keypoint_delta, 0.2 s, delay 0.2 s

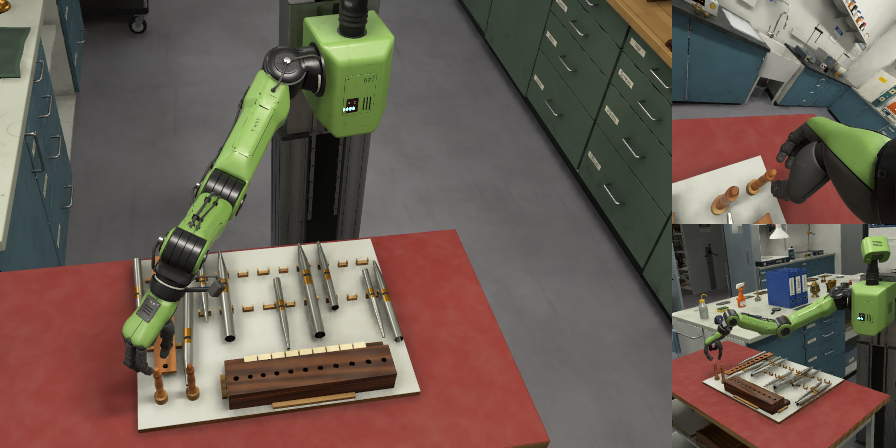R -259 1134 824, 0 100 0, -63 0 -77, 26, tips 15 27 124, 24 67 125, 6 67 125, -10 40 66. Base. Camera 2167, 4 68 73, 100 -6 0

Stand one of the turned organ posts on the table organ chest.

R498513495504500504499500496t500500500i500500500m500500500r500500500 B500500500
